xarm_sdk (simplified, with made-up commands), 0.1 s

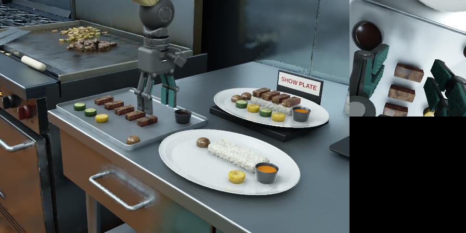R 883 -245 68, 1 0 -100, -100 -5 -1, 65. Camera 242 -1113 458, 58 72 -37, 78 -62 2
arm.set_servo_cartesian([883.0, -244.8, 67.7, -179.6, -0.1, -87.2])
arm.set_gripper_position(496)

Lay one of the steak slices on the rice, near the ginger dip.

arm.set_servo_cartesian([876.5, -192.9, 67.7, -179.6, 0.0, -87.1])
